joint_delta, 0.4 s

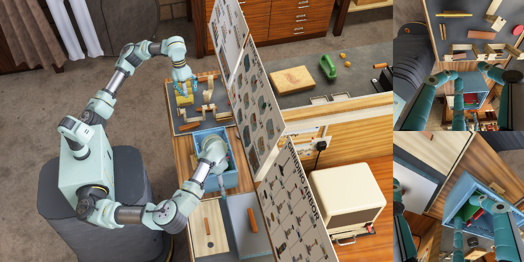R joints 117 29 -96 81 -102 114 101, 539 -137 157, 4 13 -99, -8 99 13, 100, tips 0 -109 131, 29 15 146, -28 15 147. L joints 116 52 -83 90 -111 131 28, 479 285 192, 6 -26 -97, 87 49 -8, 30, tips 0 49 146, 8 -5 147, -9 -5 146. Torso joints 233. Base. Camera 414 -936 1527, 5 60 -80, 98 -16 -7

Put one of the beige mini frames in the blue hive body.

R560682512563534513234501t500499500i500501500m500501499 L512452420511474513335499t500500500i501500500m500500500 B500500500
